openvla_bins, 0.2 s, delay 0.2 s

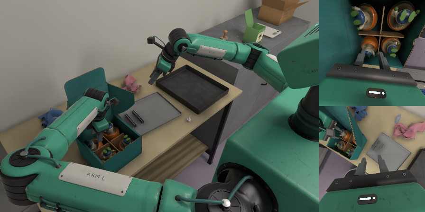R -31 -116 1010, -51 62 60, 11 -64 76, 35. L -259 121 979, -17 70 70, 60 64 -49, 40. Base. Camera 906, 4 -74 -68

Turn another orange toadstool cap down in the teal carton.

128 128 128 128 128 128 82 121 132 128 126 127 132 93 128 128 128
